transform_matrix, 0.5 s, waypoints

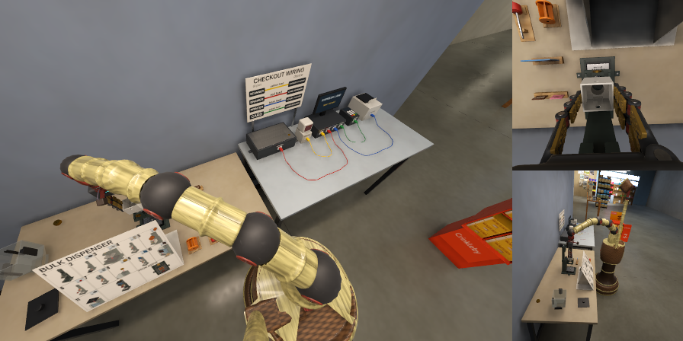R 536 636 984, 0 -1 -100, -15 99 -1, 59. Base. Camera 48 179 1716, 55 -17 -81, -29 -96 1
matrix: -0.988 -0.153 0.003 0.536 -0.154 0.988 -0.008 0.636 -0.001 -0.008 -1.000 0.984; gripper: 0.059
base: 0.000 0.000 0.000

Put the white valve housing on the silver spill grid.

matrix: -0.988 -0.153 0.003 0.536 -0.153 0.988 -0.008 0.636 -0.002 -0.008 -1.000 0.971; gripper: 0.050
